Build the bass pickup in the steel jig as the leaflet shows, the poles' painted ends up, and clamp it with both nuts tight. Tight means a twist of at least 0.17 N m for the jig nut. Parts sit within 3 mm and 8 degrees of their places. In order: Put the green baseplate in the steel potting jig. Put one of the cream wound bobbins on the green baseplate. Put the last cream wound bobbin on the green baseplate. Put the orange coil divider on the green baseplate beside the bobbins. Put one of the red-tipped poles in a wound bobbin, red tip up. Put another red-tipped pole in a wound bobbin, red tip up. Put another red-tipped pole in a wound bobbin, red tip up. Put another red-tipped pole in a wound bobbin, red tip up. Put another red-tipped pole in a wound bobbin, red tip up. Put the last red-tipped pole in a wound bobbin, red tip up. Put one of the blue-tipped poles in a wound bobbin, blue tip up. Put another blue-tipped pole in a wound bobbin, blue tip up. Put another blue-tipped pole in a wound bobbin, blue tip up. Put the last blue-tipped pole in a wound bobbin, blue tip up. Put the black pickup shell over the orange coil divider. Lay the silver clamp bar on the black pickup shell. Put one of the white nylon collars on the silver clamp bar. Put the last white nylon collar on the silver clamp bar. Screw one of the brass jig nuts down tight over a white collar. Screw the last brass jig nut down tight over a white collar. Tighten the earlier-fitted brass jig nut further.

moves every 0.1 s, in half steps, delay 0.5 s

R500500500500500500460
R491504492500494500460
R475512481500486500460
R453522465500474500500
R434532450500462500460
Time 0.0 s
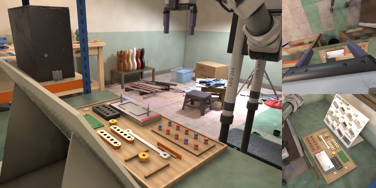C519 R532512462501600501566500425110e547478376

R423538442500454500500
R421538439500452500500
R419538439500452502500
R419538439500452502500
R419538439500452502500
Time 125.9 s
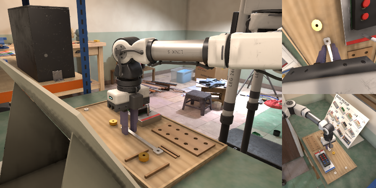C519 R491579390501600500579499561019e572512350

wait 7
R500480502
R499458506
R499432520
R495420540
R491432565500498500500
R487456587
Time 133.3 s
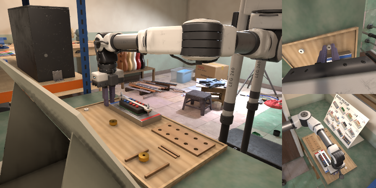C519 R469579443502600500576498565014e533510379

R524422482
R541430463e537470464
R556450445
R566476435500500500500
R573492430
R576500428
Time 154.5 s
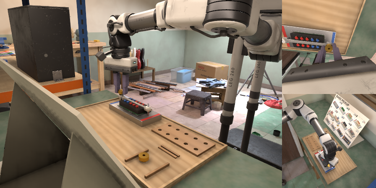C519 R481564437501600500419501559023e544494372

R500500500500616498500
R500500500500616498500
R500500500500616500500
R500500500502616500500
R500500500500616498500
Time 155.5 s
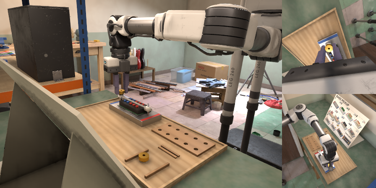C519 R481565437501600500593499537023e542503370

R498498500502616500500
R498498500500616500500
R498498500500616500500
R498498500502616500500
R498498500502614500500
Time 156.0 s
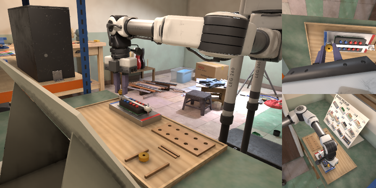C519 R481565437501600500577499437023e542507370

R498498500502600500500
R498498500502578500500
R498498500502544500500
hold
R498498500500502500500
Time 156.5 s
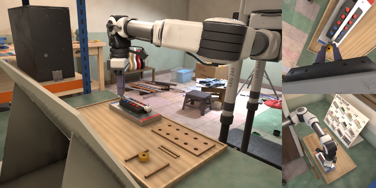C519 R481565437502600500482500402023e542510370

hold
R498498500500500502515
R498498500500500502509
hold
hold
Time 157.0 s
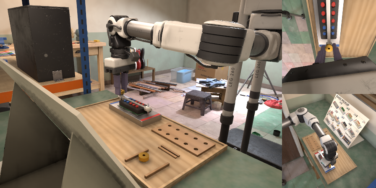C519 R481565437502600500439501421023e541511370

hold
hold
R500502500500492500500
R502502500500462500500
R502502500500426500500
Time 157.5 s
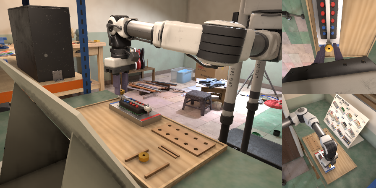C519 R480564437501600500438501421032e542511370

R502500500500402500500e500500500
R500500500500390500500
R500500500500386500500
R500500500500386500500
R500500500500386500500
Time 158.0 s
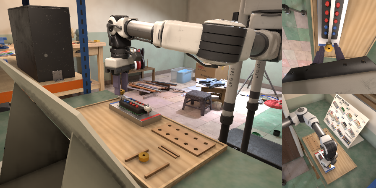C519 R481565437501600500454500411032e542510370

R500500500500386500500
R500500500500386500500
R500500500500386500500e500492502
R500500500500386500500
R500500500500386500500
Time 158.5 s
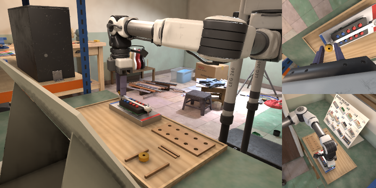C519 R481565437501600500551499414032e542509370

R500498500500386500500
R500498500500386500500e500492502
R500500500500386500500
R500502500500386500500
R500500498500386500500
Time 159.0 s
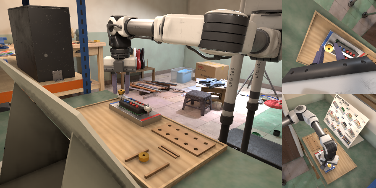C519 R481565437501600500600499502032e542506370

R500498500500386500500
R500498500500386500500
R500500500500386500500
R500500500500386500500e502486502
R500500500500386500500
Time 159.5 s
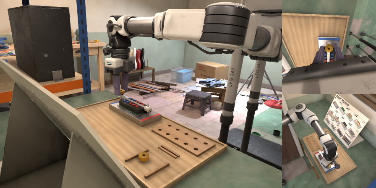C519 R481565437501600500548499588032e542503370

R500500500500386500500
R500500500498386500500
R500500500500386500500
R500500500500388500500
R500500500500400500500e501484506
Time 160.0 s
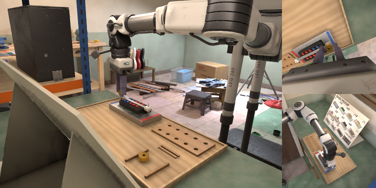C519 R481564437501600501448500585032e543498371

R500500500500416500500
R500502500500442500500
R500500500500468500492
R500498500500488500500
hold
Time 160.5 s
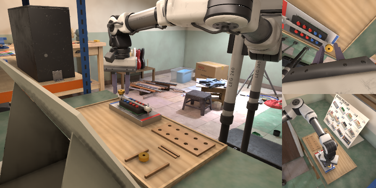C519 R481565437501600500400501499032e544491372

R500500500
R500500500500500500492
hold
R500500500500506500492
R500500500500540500500
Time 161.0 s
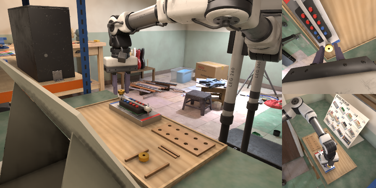C519 R481565437500600500407500462028e544489373

R500500500500576500500
R500500500500602500500
R500500500500612500500
R500500500500616500500
R500500500500618500500
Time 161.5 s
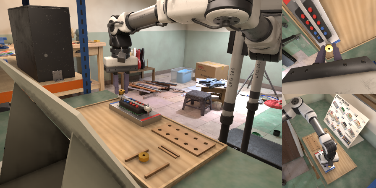C519 R481565437500600500406500467023e544489373

R500500500500618500500
R500500500500618500500
R500500500500618500500
R500500500500616500500
R500500500500616500500
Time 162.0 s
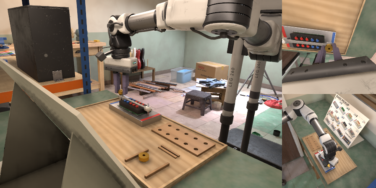C519 R481565437501600500419500559023e544494371

R500500500500618500500
R500500500500618500500
R500500500500616500500
R500500500500616500500
R500500500500618500500
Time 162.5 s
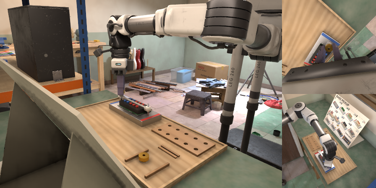C519 R481565437501600500514500599023e543500370

R500500500500618500500
R500500500500618500500
R500500500500618500500
R500500500500616500500
R500500500500616500500
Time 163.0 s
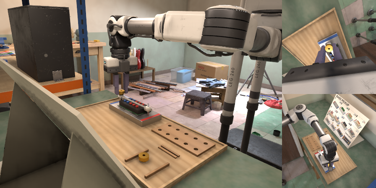C519 R481565437501600500594499535023e542504370

R500500500500618500500
R500500500500618500500
R500500500500618500500
R500500500500618500500
R500502500500614500500
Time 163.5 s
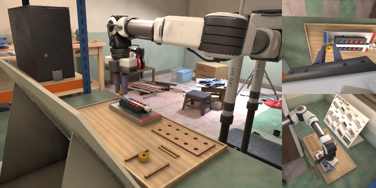C519 R481565437501600500575499434023e542507370

R500502500500600500500
R500500500500578500500
R500500500500546500500
hold
hold
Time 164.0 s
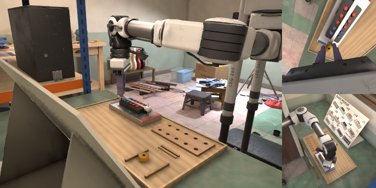C519 R481565437501600500477500403023e542510369

hold
R500500500500500500514
R500500500500500500509
hold
hold
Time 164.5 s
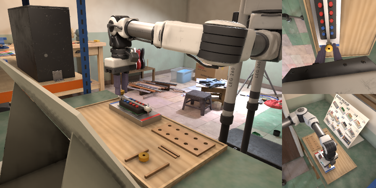C519 R481565437501600500434500424023e542511369

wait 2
R500500500500478500500
R500502500500442500500e500502500
R500500500500412500500
R500500500500396500500
R500500500500388500500
R500500500500386500500e500496500
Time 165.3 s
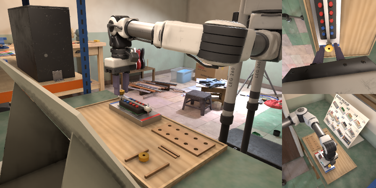C519 R481565437501600500435500424032e542511369

R500498500500386500500
R500500500500386500500
R500500500500386500500
R500500500500386500500
R500500500500386500500
